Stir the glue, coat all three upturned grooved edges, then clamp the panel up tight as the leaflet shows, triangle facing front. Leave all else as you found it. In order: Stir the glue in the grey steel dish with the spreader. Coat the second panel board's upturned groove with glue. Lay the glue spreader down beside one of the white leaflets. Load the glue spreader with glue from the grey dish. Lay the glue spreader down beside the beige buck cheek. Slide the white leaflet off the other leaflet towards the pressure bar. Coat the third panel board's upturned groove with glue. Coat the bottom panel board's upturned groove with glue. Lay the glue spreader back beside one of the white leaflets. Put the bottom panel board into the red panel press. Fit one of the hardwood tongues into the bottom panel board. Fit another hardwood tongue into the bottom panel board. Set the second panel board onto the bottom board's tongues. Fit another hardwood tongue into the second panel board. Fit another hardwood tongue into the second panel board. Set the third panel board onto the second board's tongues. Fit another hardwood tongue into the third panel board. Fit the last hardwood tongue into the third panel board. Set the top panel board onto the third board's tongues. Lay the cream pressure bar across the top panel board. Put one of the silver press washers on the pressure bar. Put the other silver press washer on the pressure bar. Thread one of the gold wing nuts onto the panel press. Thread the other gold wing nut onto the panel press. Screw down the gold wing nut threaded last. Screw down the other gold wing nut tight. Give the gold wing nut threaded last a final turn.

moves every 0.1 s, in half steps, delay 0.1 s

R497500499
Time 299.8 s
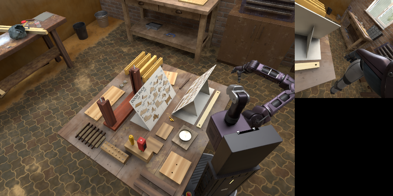C550 R644753500500600500480500598081t513490603i518589604m503590605r489590602l476588586e698718431

B500497500
B500490500
B500480500
R504500500 B500469500
B500460500
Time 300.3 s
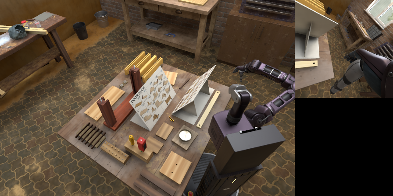C550 R651753501500600500480500598081t513490603i518589604m503590605r489590602l476588586e706719433

B500452500
B500447500
B500444501
B499442501
B499443500
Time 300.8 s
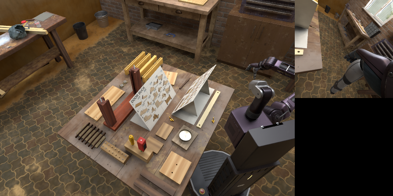C550 R676753506500600500480500598081t513490603i518589604m503590605r489590602l476588586e727719437

B500445500
B500449500
B500455501
B500463501
B500472500
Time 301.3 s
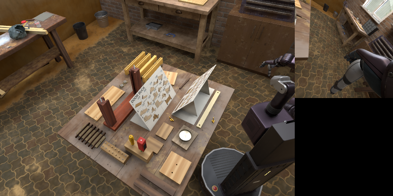C550 R704753512500600500480500598081t513490603i518589604m503590605r489590602l476588586e758718444

B500481500
hold
B501496503
B502493508
B503487514
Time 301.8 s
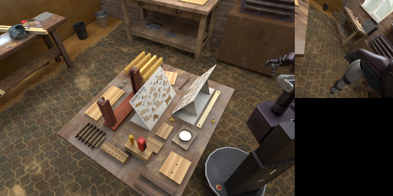C550 R707752513500600500479500598081t513490603i518589604m503590605r489590602l476588586e763718446

B504481520
B506475527
B507470533
B509465538
B510460543
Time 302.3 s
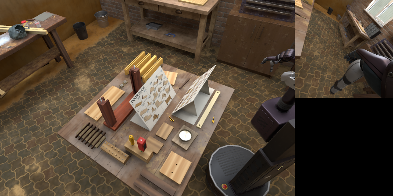C550 R707753524500600500469500595081t513490603i518589604m503590605r489590602l476588586e769718463

B512456549
B513452553
B514449556
B515445561
B515443563
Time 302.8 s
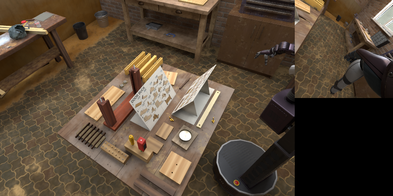C550 R703753542500600500452500588081t513490603i518589604m503590605r489590602l476588586e774718489

B516440566
B518438569
B518437570
B518437570
B518436571
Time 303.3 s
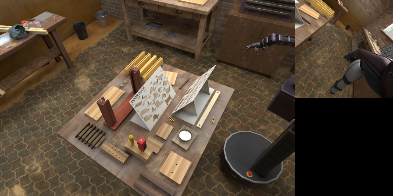C550 R690753567500600500430500572081t513490603i518589604m503590605r489590602l476588586e772718539

B518437570
B518437570
B517439568
B517440566
B516443562
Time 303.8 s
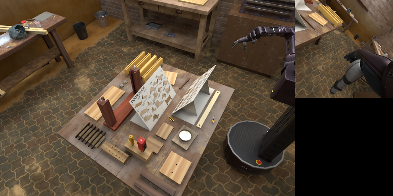C550 R674753585500600500416500554081t513490603i518589604m503590605r489590602l476588586e762718573

B515446559
B514449556
B512453552
B511457548
B510462542
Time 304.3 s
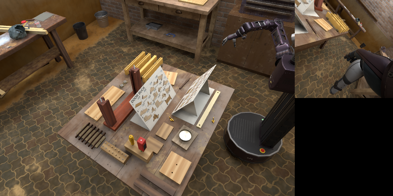C550 R655753598500600500406500533081t513490603i518589604m503590605r489590602l476588586e741718609

B509467536
B507471531
B505477526
B504482520
B503488513
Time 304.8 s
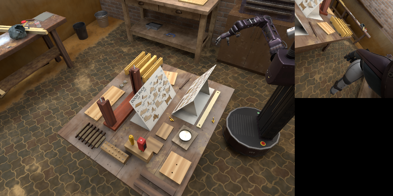C550 R644753603500600500403500523081t513490603i518589604m503590605r489590602l476588586e729718624

B501494507
hold
hold
hold
hold
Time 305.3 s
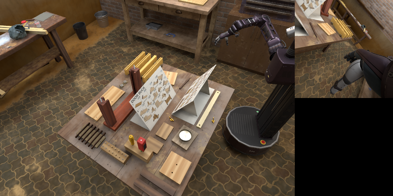C550 R643753603500600500402500521081t513490603i518589604m503590605r489590602l476588586e728718625

hold
hold
hold
B500498502
B502493507
B504487515
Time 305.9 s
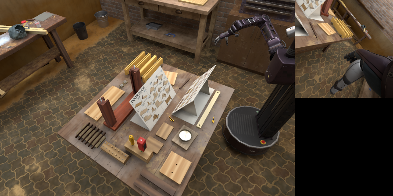C550 R643753603500600500402500521081t513490603i518589604m503590605r489590602l476588586e728718625

B506480523
B508473530
B510466536
B512461542
B514456549
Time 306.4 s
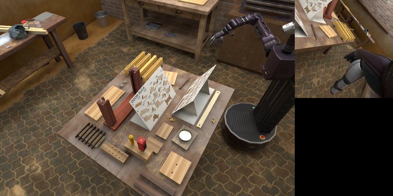C550 R631753607500600500400500509081t513490603i518589604m503590605r489590602l476588586e711719639

B515451554
B517447558
B518444562
B519442565
B520439568
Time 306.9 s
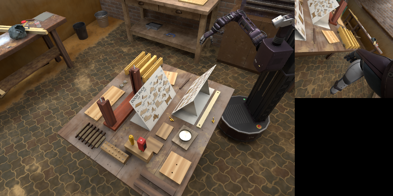C550 R607753610500600500401500487081t513490603i518589604m503590605r489590602l476588586e679718659

B521439568
B521438570
B521438569
B520439567
B520441566
